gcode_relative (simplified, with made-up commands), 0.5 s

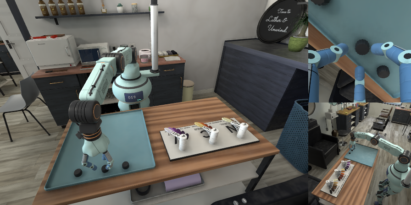R 690 -185 53, 4 -1 -100, -34 94 -3, 42, tips 0 -29 147, 26 15 146, -25 15 146. Base. Camera 1097 -42 567, -83 16 -53, 22 98 -3

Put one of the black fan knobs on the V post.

G91 G1 X-1.8 Y2.5 Z-14.4 A0.1 B0.0 C0.2 S42.4
